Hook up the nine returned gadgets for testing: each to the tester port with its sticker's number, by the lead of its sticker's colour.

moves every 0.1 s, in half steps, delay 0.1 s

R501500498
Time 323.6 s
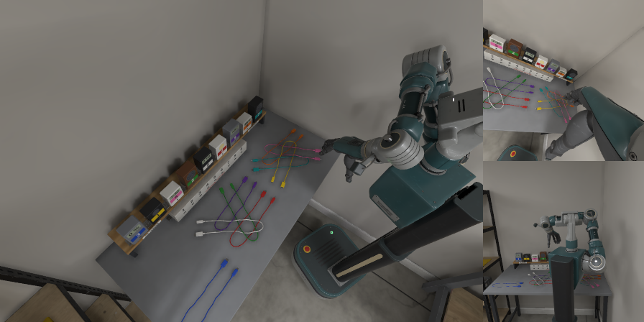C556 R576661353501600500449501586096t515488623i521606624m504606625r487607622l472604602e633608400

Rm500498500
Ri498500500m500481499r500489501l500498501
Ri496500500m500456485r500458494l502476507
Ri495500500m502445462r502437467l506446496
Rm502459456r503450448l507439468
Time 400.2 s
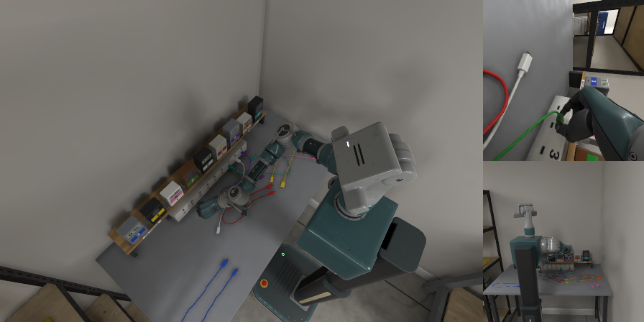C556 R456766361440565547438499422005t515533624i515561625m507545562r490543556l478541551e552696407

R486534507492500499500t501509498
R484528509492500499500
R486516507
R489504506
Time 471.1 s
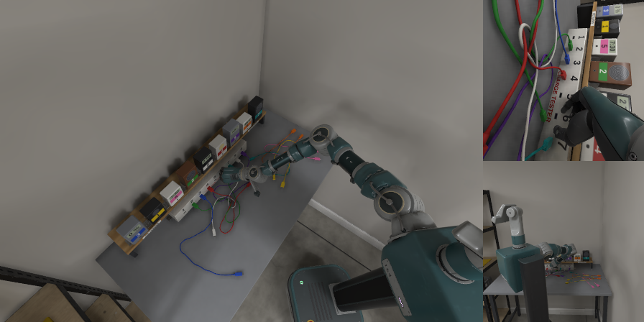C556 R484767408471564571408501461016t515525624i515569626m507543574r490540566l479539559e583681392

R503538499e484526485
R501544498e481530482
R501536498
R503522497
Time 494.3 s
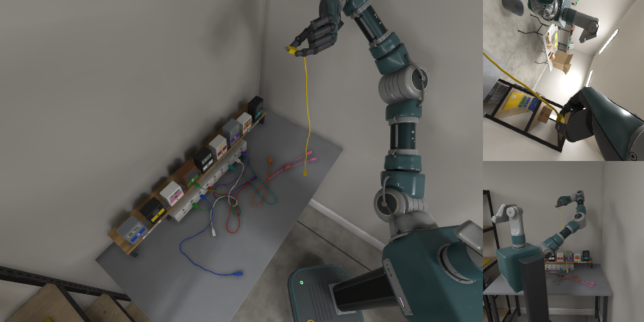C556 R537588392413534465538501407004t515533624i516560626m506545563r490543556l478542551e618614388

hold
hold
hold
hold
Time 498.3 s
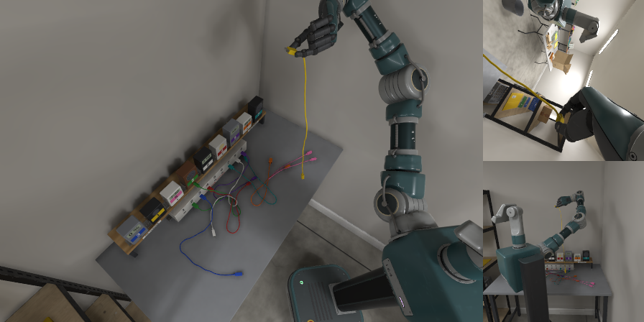C556 R537588392413534465538501407004t516533624i516560626m506545563r490543556l478542551e618614388

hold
Rt502523491
hold
hold
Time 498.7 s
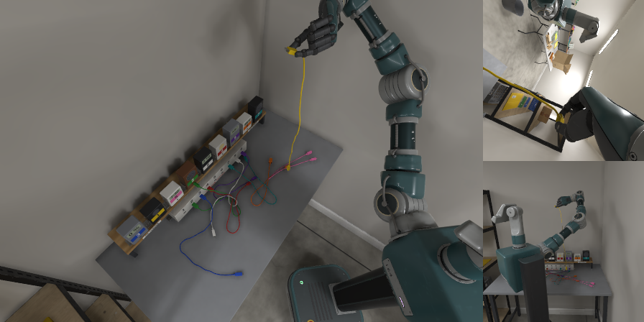C556 R537588392413534465538501407004t515533624i516560626m506545563r490543556l478542551e618614388

hold
hold
hold
hold
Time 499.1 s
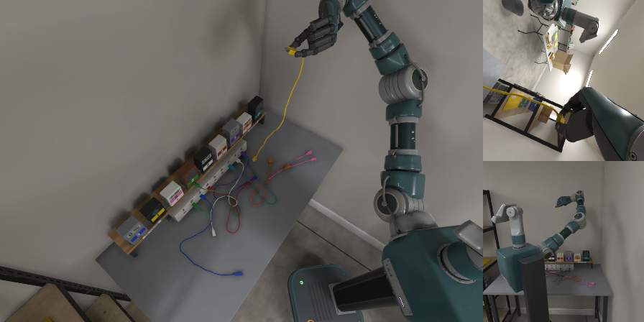C556 R537588392413534465538501407004t515533624i516560626m506545563r490543556l478542551e618614388

hold
hold
hold
hold
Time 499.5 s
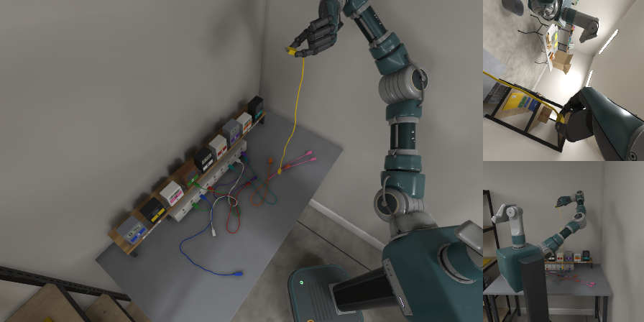C556 R537588392413534465538501407004t515533624i516560626m506545563r490543556l478542551e618614388

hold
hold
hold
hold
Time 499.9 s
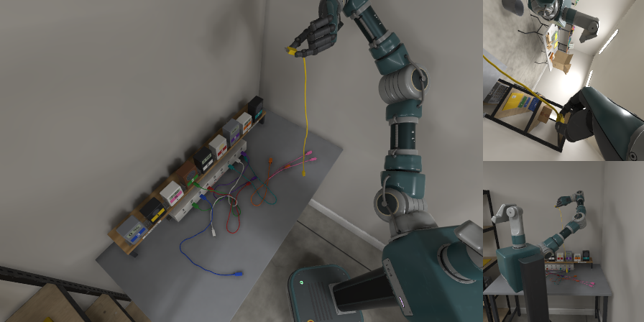C556 R537588392413534465538501407004t515533624i516560626m506545563r490543556l478542551e618614388

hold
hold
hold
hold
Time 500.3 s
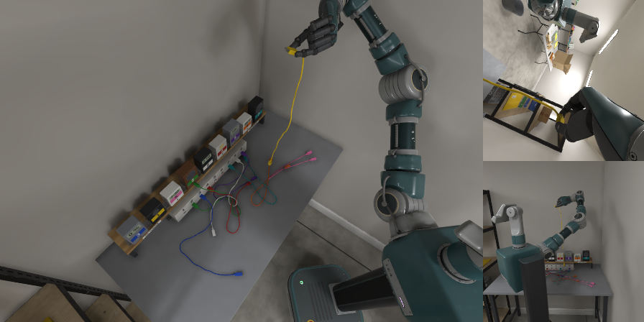C556 R537588392413534465538501407004t515533624i516560626m506545563r490543556l478542551e618614388

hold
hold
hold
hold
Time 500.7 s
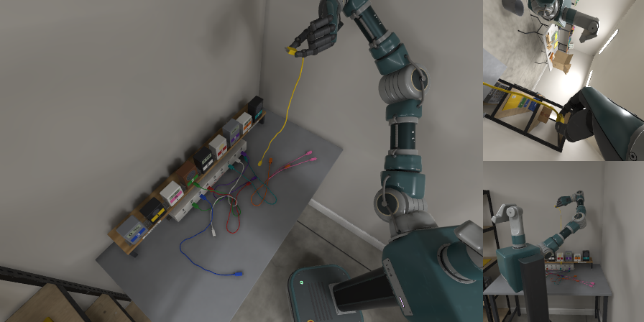C556 R537588392413534465538501407004t515533624i516560626m506545563r490543556l478542551e618614388

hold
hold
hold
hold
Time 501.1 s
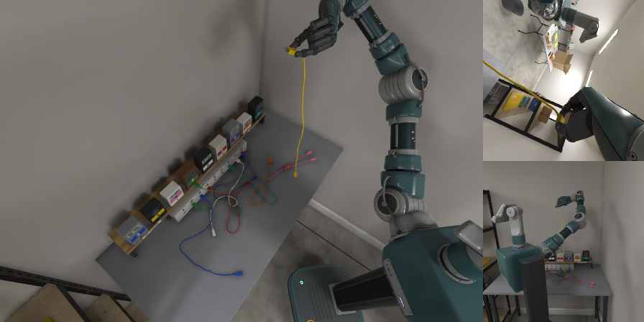C556 R537588392413534465538501407004t515533624i516560626m506545563r490543556l478542551e618614388

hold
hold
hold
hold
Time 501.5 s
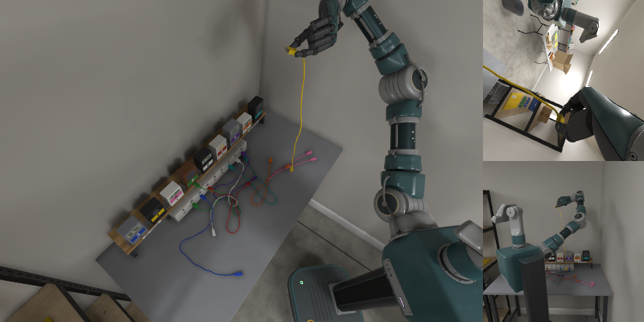C556 R537588392413534465538501407004t515533624i516560626m506545563r490543556l478542551e618614388

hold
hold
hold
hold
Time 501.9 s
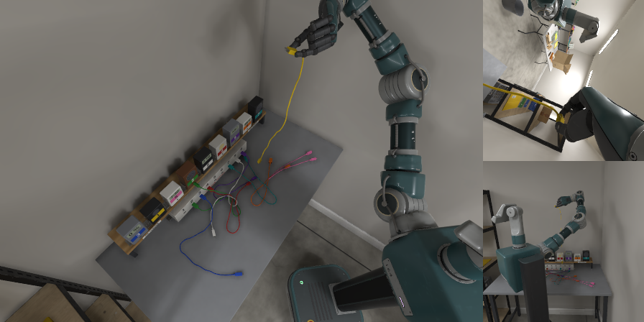C556 R537588392413534465538501407004t515533624i516560626m506545563r490543556l478542551e618614388

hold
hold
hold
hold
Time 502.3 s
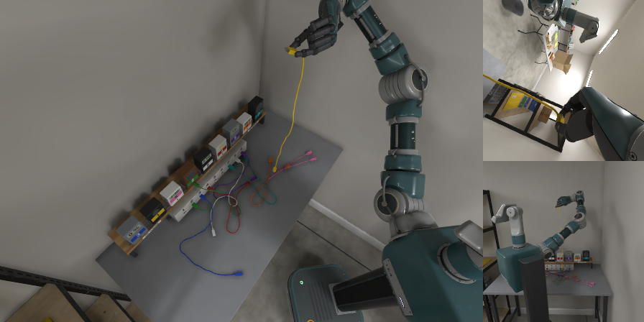C556 R537588392413534465538501407004t515533624i516560626m506545563r490543556l478542551e618614388

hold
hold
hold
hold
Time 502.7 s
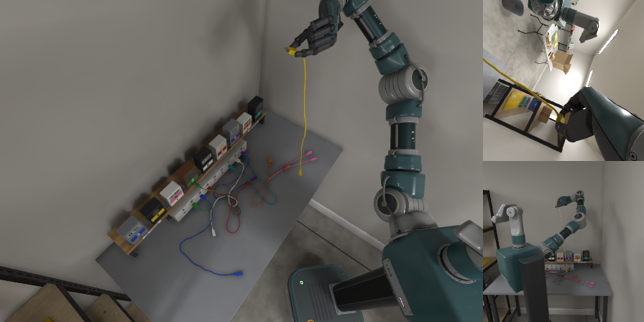C556 R537588392413534465538501407004t515533624i516560626m506545563r490543556l478542551e618614388

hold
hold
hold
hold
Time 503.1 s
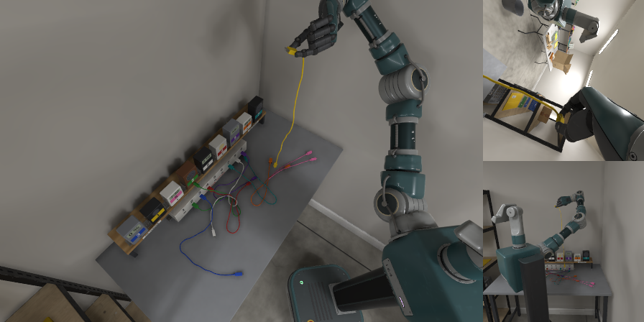C556 R537588392413534465538501407004t515533624i516560626m506545563r490543556l478542551e618614388

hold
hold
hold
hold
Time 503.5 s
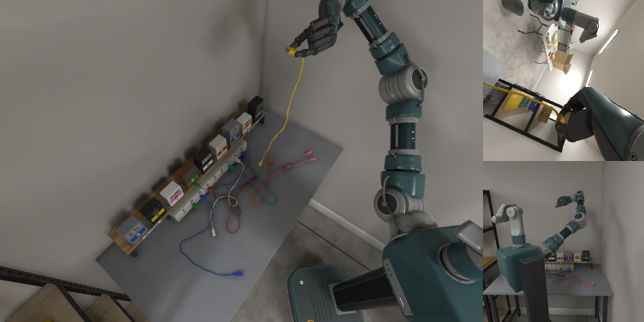C556 R537588392413534465538501407004t515533624i516560626m506545563r490543556l478542551e618614388

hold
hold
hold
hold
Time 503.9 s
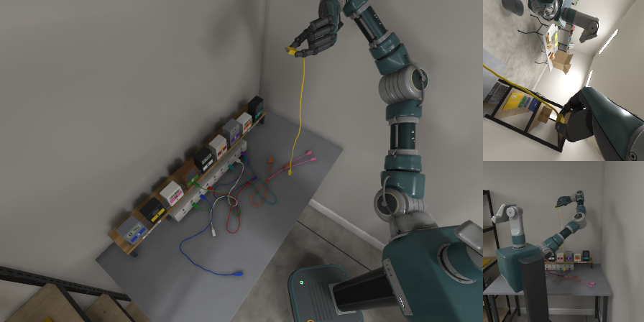C556 R537588392413534465538501407004t515533624i516560626m506545563r490543556l478542551e618614388

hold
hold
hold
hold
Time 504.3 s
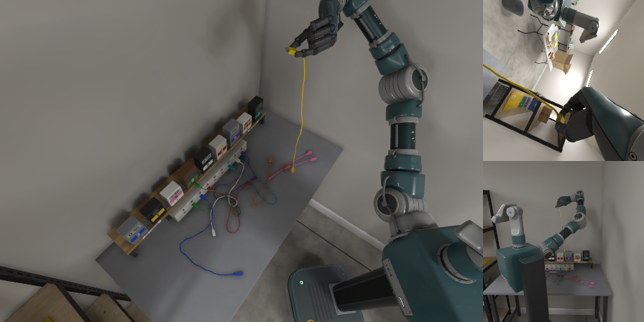C556 R537588392413534465538501407004t515533624i516560626m506545563r490543556l478542551e618614388

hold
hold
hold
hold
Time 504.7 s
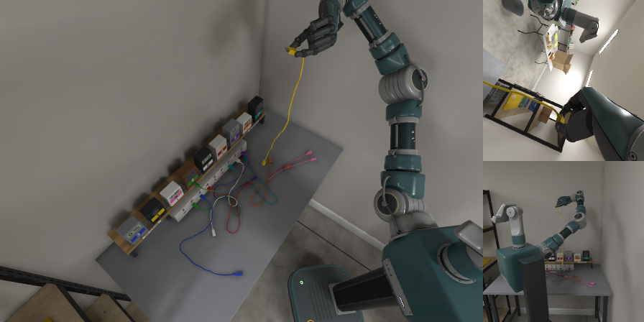C556 R537588392413534465538501407004t515533624i516560626m506545563r490543556l478542551e618614388

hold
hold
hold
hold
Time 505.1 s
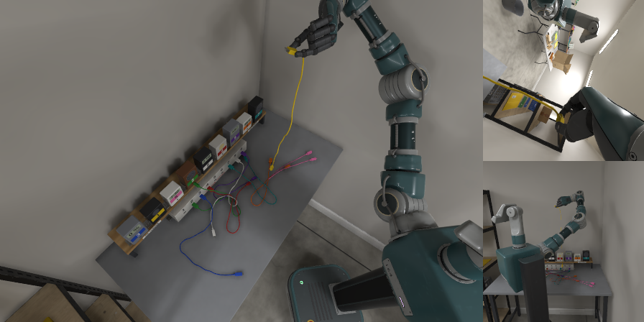C556 R537588392413534465538501407004t515533624i516560626m506545563r490543556l478542551e618614388

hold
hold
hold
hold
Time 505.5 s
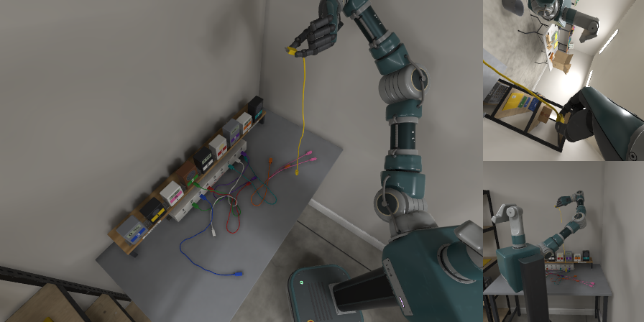C556 R537588392413534465538501407004t515533624i516560626m506545563r490543556l478542551e618614388

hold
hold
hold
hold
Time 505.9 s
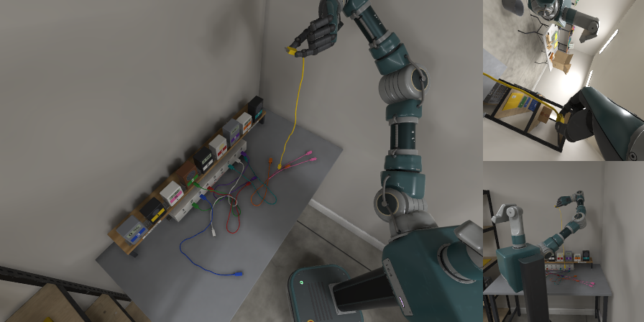C556 R537588392413534465538501407004t515533624i516560626m506545563r490543556l478542551e618614388

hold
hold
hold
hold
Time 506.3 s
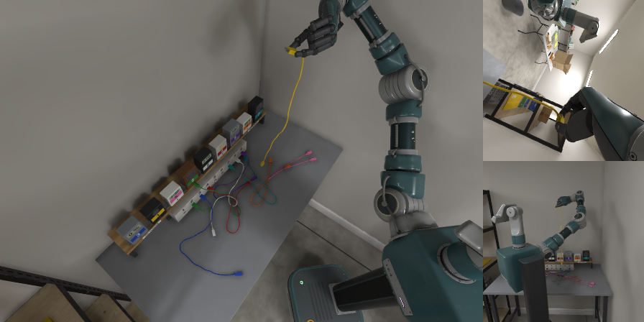C556 R537588392413534465538501407004t515533624i516560626m506545563r490543556l478542551e618614388

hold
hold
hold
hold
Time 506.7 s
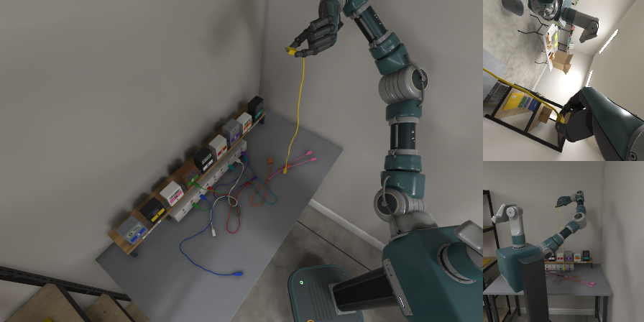C556 R537588392413534465538501407004t515533624i516560626m506545563r490543556l478542551e618614388

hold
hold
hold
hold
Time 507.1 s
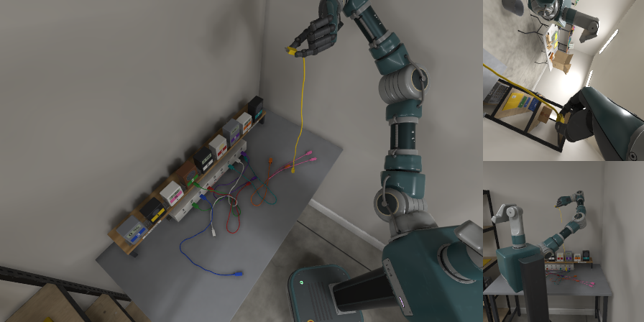C556 R537588392413534465538501407004t515533624i516560626m506545563r490543556l478542551e618614388

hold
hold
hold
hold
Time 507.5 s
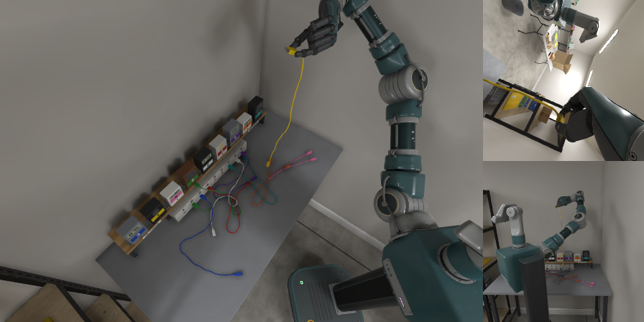C556 R537588392413534465538501407004t515533624i516560626m506545563r490543556l478542551e618614388

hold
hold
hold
R502514494501500498500
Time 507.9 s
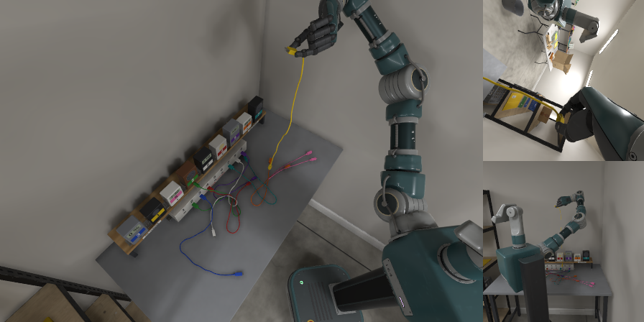C556 R537588392413534465538501407004t515533624i516560626m506545563r490543556l478542551e618614388

R501530492502502494500
R498546488504502491500
R499554487505500487500
R498558484506500485500
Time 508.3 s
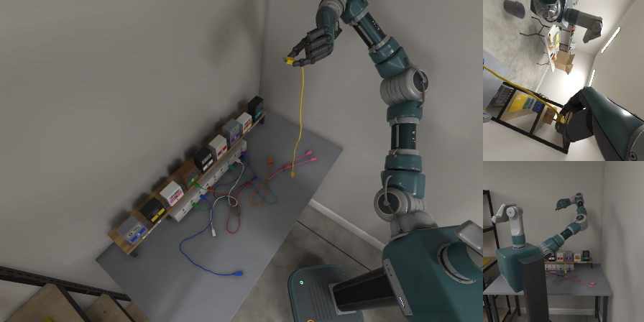C556 R537597391415540466537500407004t515533624i516560626m506545563r490543556l478542551e621618390

R497554486505500487500t502519493i503480492
R500534489503500493500t501512496i502486495
Rt501510497i502489496
R501500496t501511497i502489497
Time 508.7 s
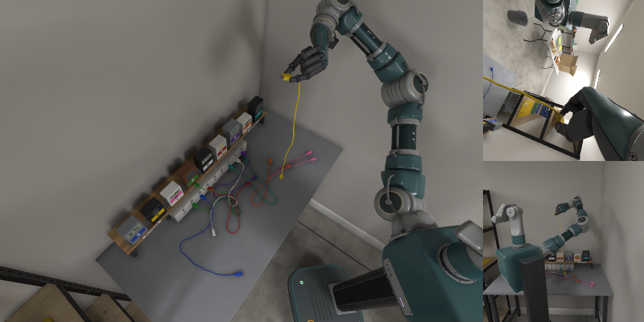C556 R536605389418546467537500407005t515532624i516560626m506545563r490543556l478542551e624620391

hold
hold
hold
hold
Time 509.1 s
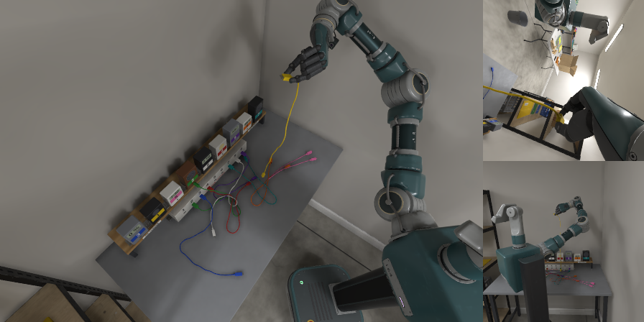C556 R536605389418546467537500407005t515533624i516561626m506545563r490543556l478542551e623620391

hold
B502502500
B507506498
B515513496
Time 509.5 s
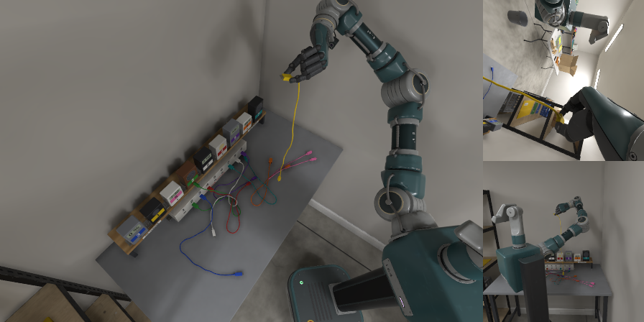C556 R536605389417546467537500407005t515533624i516561626m506545563r490543556l478542551e623620390

B523520495
B531527494
B537532492
B542536490
